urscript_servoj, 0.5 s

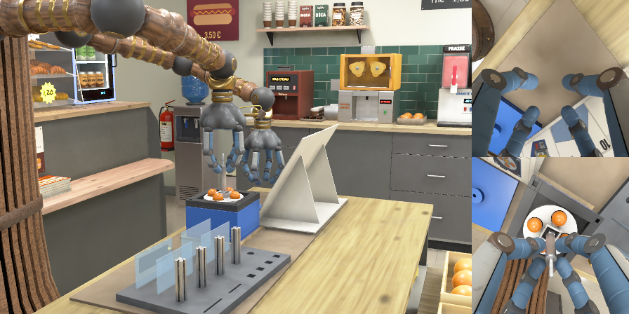R joints 29 90 -105 103 86 -75 -164, 646 -50 206, 0 0 -100, -53 -85 0, 26, tips 0 -23 179, 23 0 179, 0 23 179, -23 0 179. L joints 51 77 -106 86 77 -74 -66, 721 332 87, 0 0 -100, 27 96 -1, 54, tips 0 36 179, 37 0 179, 0 -37 179, -36 0 179. Torso joints 512. Base. Camera 890 -1460 493, -14 97 -18, 99 14 -1
servoj([0.5059, 1.5728, -1.8351, 1.7960, 1.5021, -1.3129, -2.8575]) # right
rq_move(221) # right
set_thumb([0.000, -0.023, 0.179]) # right
set_index([0.023, 0.000, 0.179]) # right
set_middle([0.000, 0.023, 0.179]) # right
set_ring([-0.023, 0.000, 0.179]) # right
servoj([0.8846, 1.3413, -1.8458, 1.5093, 1.3513, -1.2854, -1.1565]) # left
rq_move(185) # left
set_thumb([0.000, 0.036, 0.179]) # left
set_index([0.037, 0.000, 0.179]) # left
set_middle([0.000, -0.037, 0.179]) # left
set_ring([-0.036, 0.000, 0.179]) # left
set_torso([0.512])
set_base([0.000, 0.000, 0.0000])

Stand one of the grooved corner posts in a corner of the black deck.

servoj([0.5067, 1.5684, -1.8322, 1.7955, 1.5003, -1.3194, -2.7826]) # right
rq_move(255) # right
set_thumb([0.000, -0.015, 0.179]) # right
set_index([0.016, 0.000, 0.178]) # right
set_middle([0.000, 0.014, 0.178]) # right
set_ring([-0.015, 0.000, 0.178]) # right
set_thumb([0.000, 0.037, 0.179]) # left
set_index([0.037, 0.000, 0.178]) # left
set_middle([0.000, -0.036, 0.178]) # left
set_ring([-0.036, 0.000, 0.178]) # left
